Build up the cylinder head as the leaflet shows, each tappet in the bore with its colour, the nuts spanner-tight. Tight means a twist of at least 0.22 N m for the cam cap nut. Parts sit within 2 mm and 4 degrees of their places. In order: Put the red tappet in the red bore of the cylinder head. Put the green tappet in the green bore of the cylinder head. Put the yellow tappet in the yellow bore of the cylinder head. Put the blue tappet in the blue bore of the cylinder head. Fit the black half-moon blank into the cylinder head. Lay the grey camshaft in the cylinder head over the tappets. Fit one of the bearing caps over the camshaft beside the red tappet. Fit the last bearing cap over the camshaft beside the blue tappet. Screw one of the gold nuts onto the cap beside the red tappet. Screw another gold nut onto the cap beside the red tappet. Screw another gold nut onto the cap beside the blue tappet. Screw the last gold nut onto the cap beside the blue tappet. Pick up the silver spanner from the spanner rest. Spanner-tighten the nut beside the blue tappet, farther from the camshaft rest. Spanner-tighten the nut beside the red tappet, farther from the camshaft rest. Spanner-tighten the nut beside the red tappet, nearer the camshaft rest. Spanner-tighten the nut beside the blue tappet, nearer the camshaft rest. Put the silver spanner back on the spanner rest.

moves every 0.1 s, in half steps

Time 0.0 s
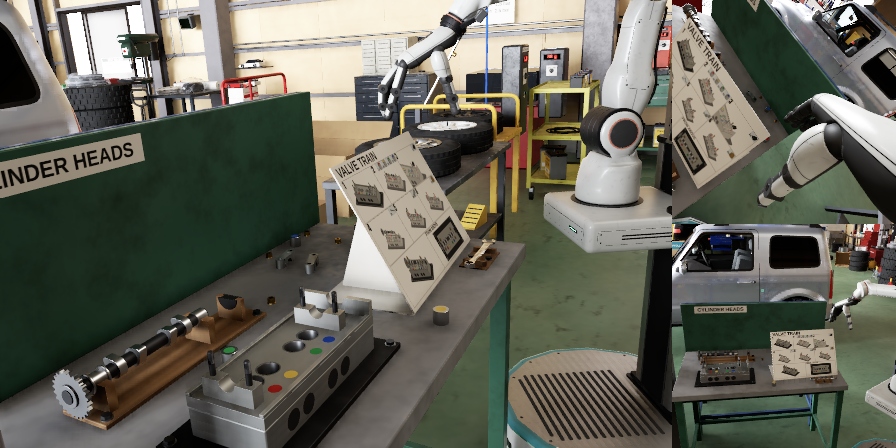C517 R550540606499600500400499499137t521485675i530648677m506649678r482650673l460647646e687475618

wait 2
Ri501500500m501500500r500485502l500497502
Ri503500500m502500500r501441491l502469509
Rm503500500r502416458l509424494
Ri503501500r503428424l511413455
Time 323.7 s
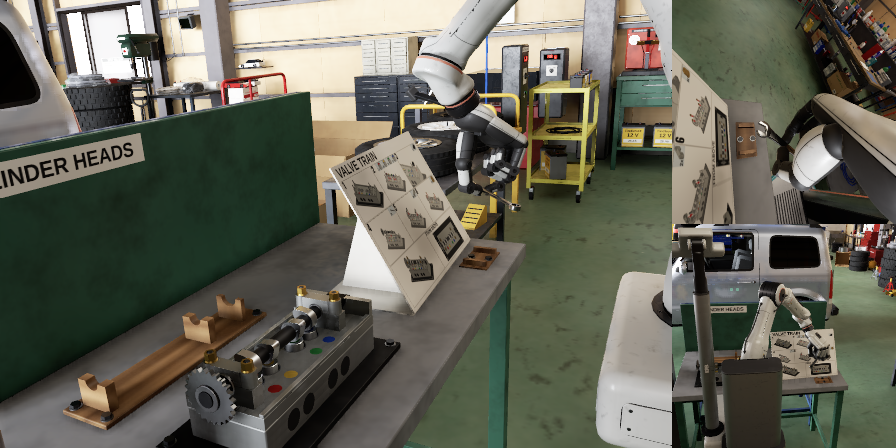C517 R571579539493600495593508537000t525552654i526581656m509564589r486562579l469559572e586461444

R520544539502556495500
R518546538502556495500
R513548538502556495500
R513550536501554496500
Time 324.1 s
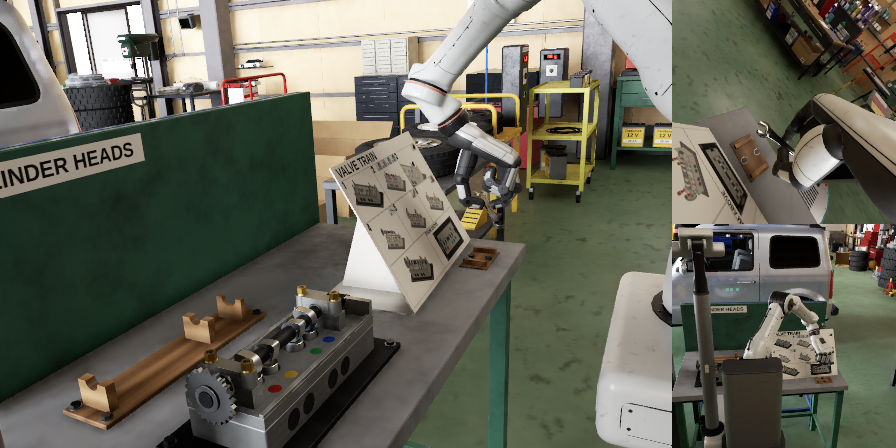C517 R575589548495600499600505494000t525552654i526581656m509564589r486562579l469559572e581477461

R515554535501554496500
R512562534501552496500
R510566528501548496500
R506558517501534497500
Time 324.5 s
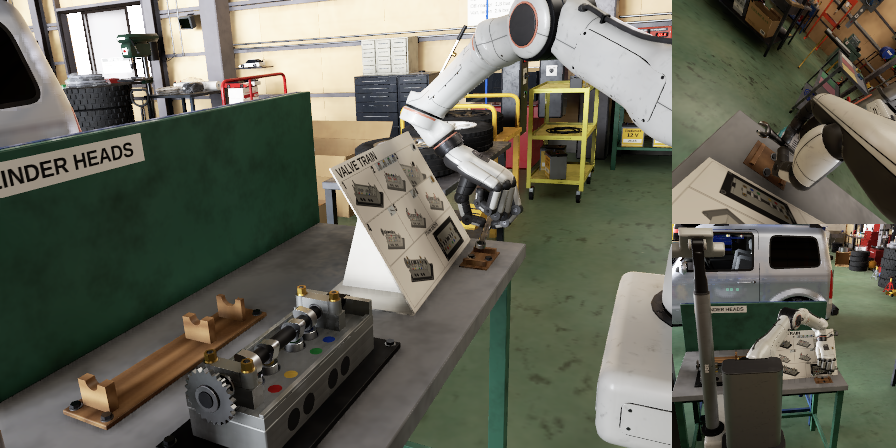C517 R578603556499600499590500455000t525552654i526581656m509564589r486562579l469559572e579501476

R503548509502520499500
R501524504
R500506500
hold
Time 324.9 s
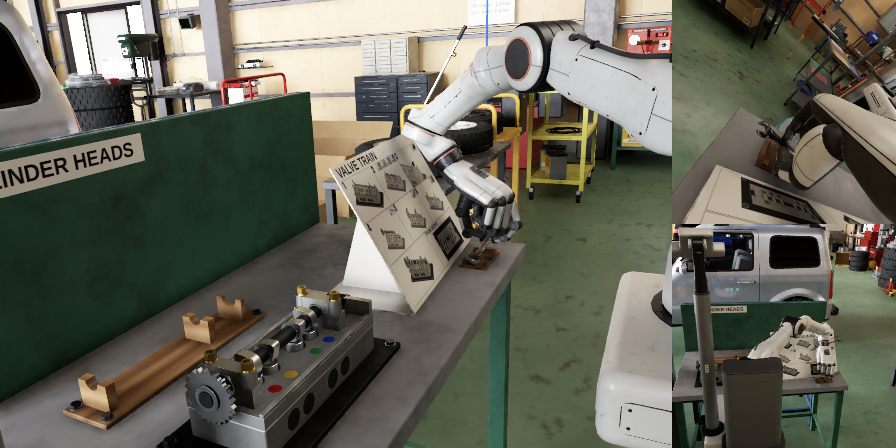C517 R578610557500600500585500447000t525552654i526581656m509564589r486562579l469559572e580509479

hold
hold
hold
hold
hold
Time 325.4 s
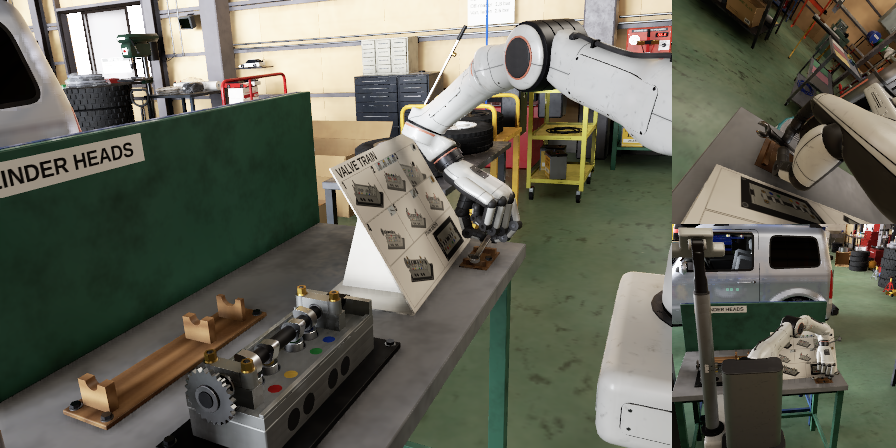C517 R578610557499600500585500448000t525552654i526581656m509564589r486562579l469559572e580509479

hold
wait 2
R501506496503500501500
R502518493503498501500
R502520493
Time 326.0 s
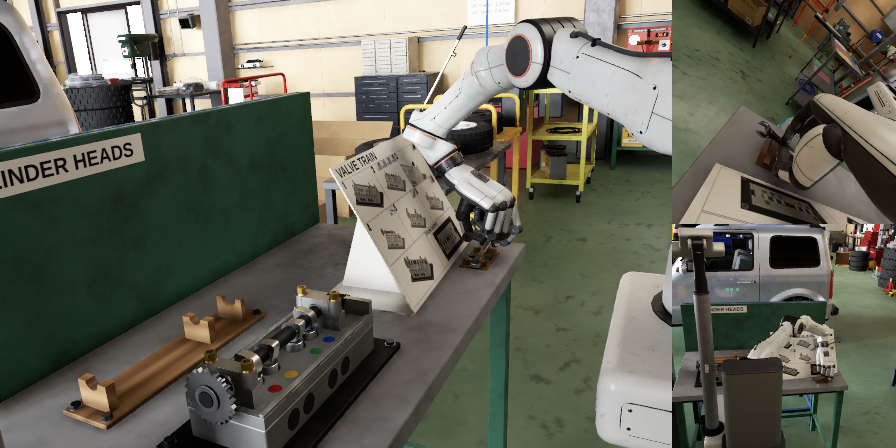C517 R578612557499600501586501448000t525552654i526581656m509564589r486562579l469559572e580508479

R501516496
R499512498
R501512497
R501508497
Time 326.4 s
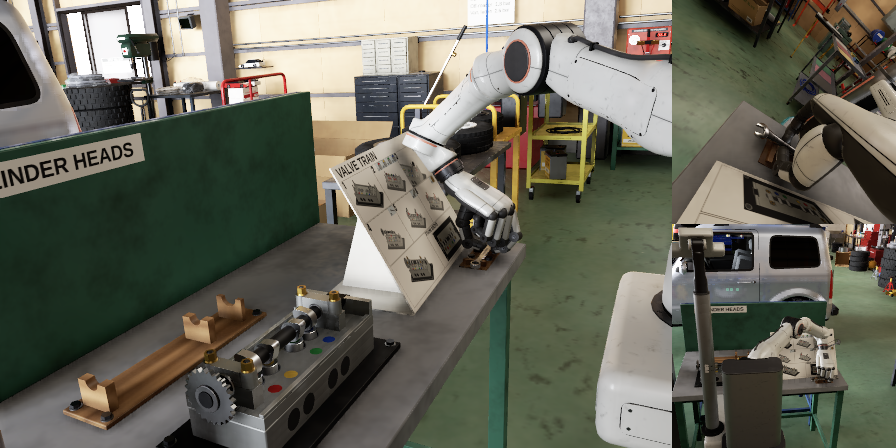C517 R578616557499600501586501449000t525552654i526581656m509564589r486562579l469559572e579510479

hold
hold
Rt501507497i502491495
Rt500502499i500497498
Rt500499500i500501500
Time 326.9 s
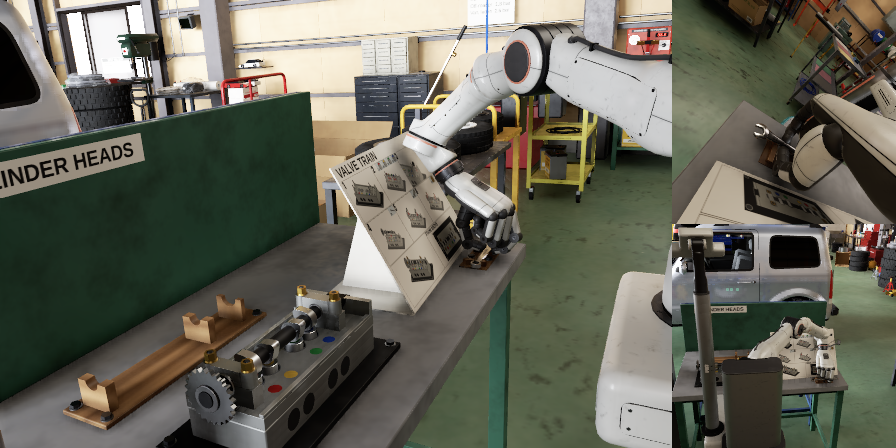C517 R578616557499600501586501449000t525552654i526581656m509564589r486562579l469559572e579511479

Rt500499500
Rt500498500i500502500
Rt500498500i500502500
Rt500496500i499505500m500499502r500499502l500499502
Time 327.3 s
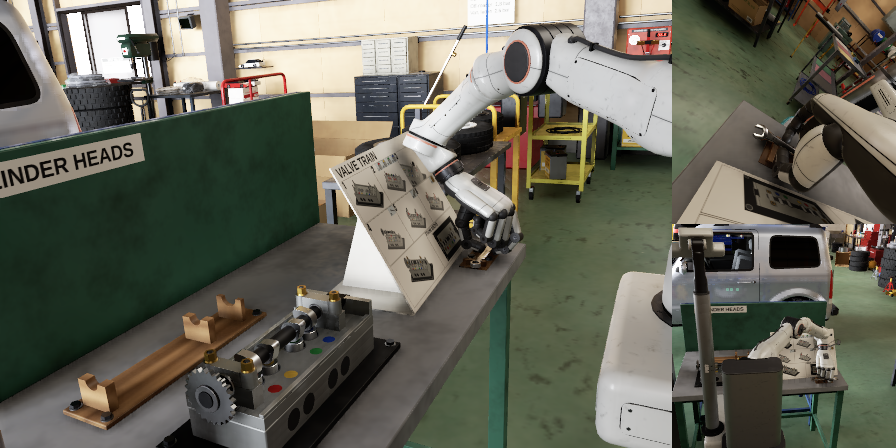C517 R578616557499600501586501449003t525549654i526584657m509564589r486562579l469559572e579511479

R501498497500498500500t500496500m500499508
Rm500499508r500497508l501497507
Rm500500509r500498505l501499504
Rm500500508r500498509l501498508
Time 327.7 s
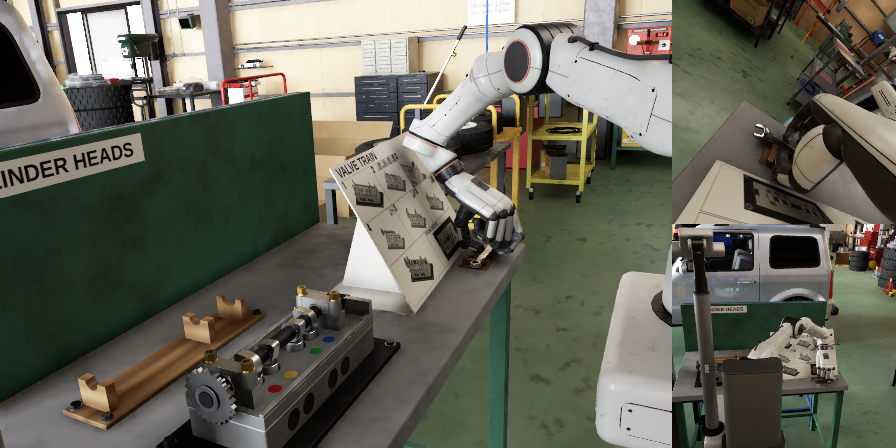C517 R578616557499600501586501449009t525545654i525588657m509562597r486559584l469557576e579510479

Rm500500507r500499507
Rm500500503r500499507l501499506
Rm500500502r500500503
Rr500500502
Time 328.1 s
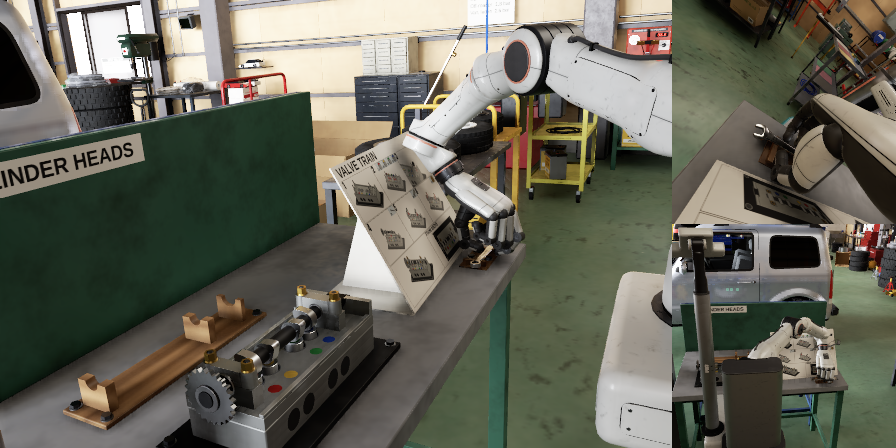C517 R578617557499600501586501449009t525545654i525589657m509562604r486558593l469556584e579510479

R501494497t500497501i500502500
R501480497t499492501i499508500
R501464497t498486502i498513501
R511454494t495484510i497513508
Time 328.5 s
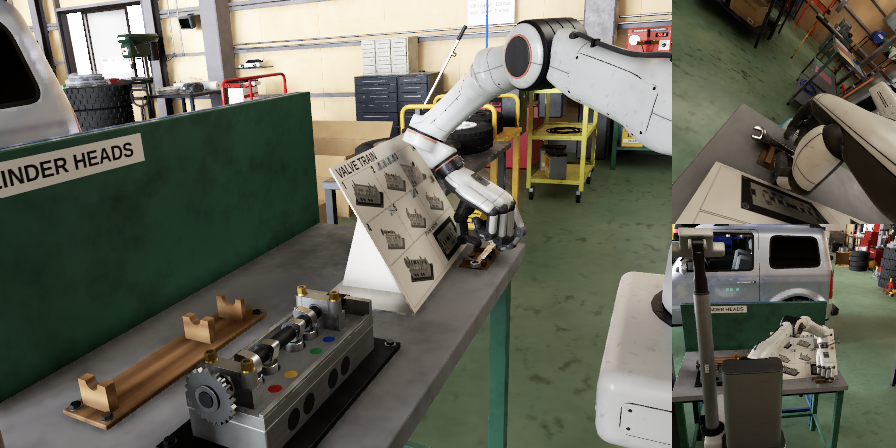C517 R578613557499600501586501449020t524538655i524596657m509562605r486558594l470556584e580508479

R524450489t497489510i498509508
R536436481t498494508i498506508
R543424472t498499502
R546422469
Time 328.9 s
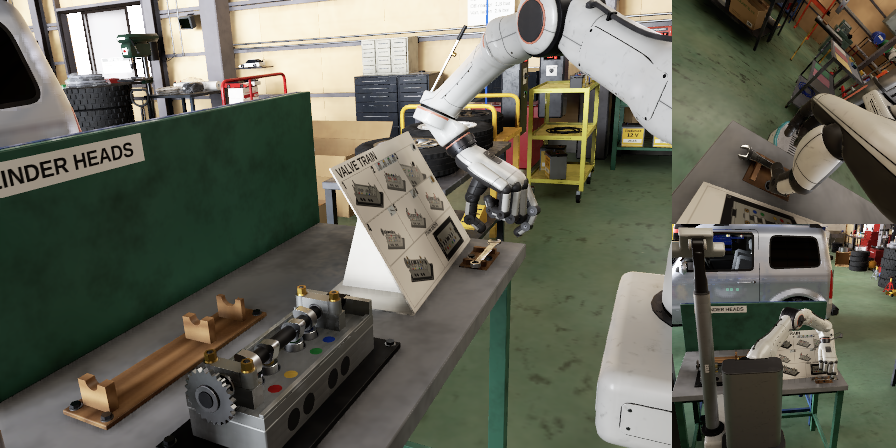C517 R585600553498600501586502450037t520526665i521607667m509562605r486558594l470556584e584494474

R544434469t498500500
R536454477t502499501
R528472482
R513488489t502499500
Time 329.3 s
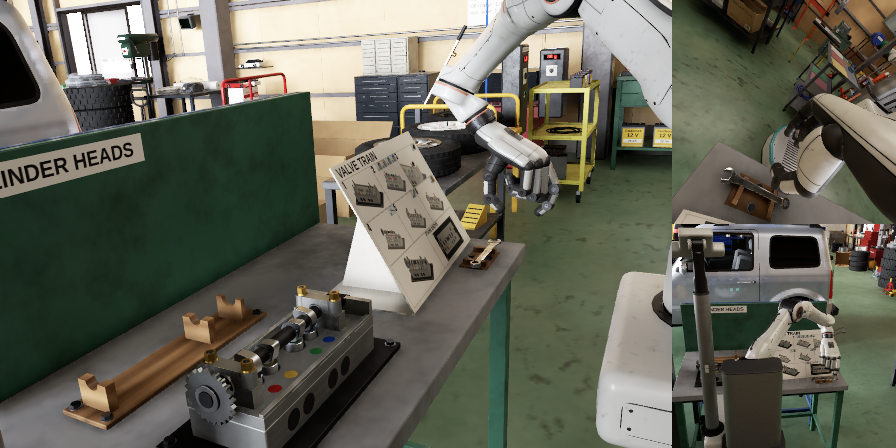C517 R593589548498600501586502449038t521526666i521607667m509562605r486558594l470556584e588483469

hold
hold
hold
R501498497
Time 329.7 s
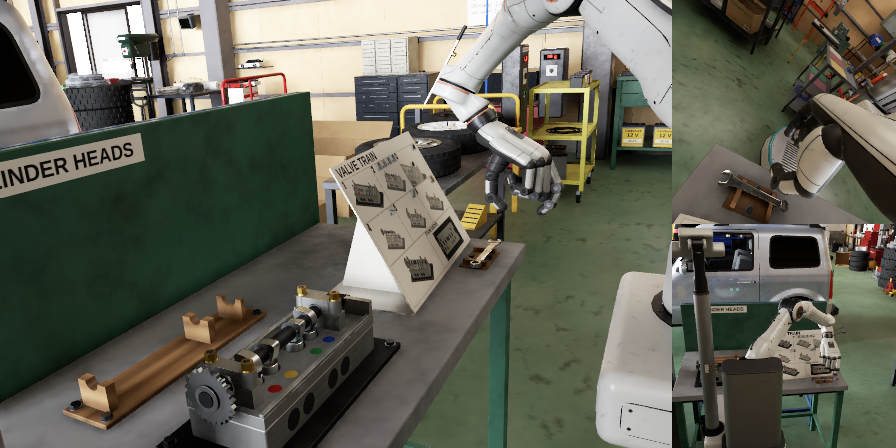C517 R593589548499600501586501449038t521526666i521607667m509562605r486558594l470556584e588483469

hold
hold
hold
hold
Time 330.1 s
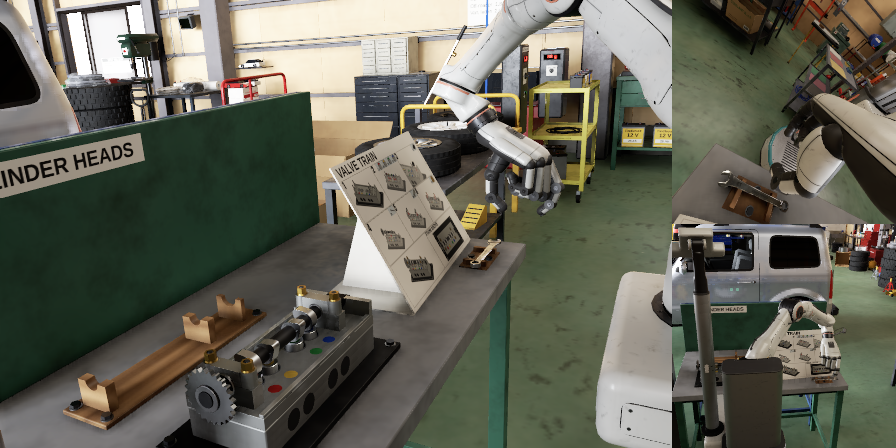C517 R593589548499600501586501449038t521526666i521607667m509562605r486558594l470556584e588483469

hold
hold
hold
hold
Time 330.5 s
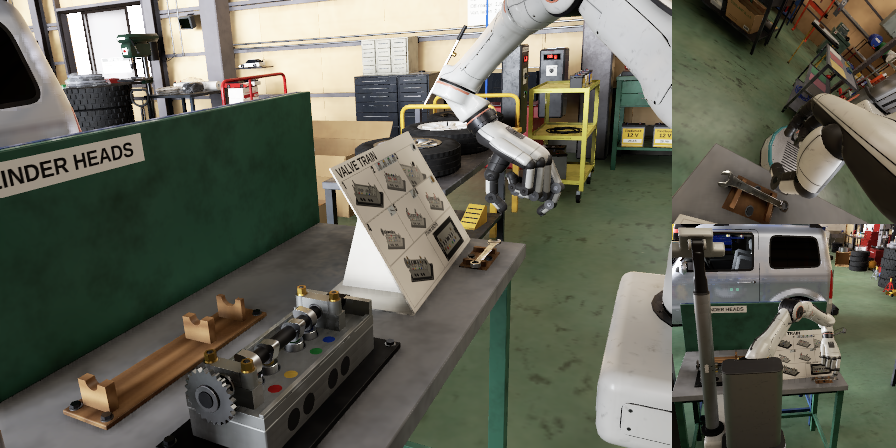C517 R593589548499600501586501449038t521526666i521607667m509562605r486558594l470556584e588483469

done
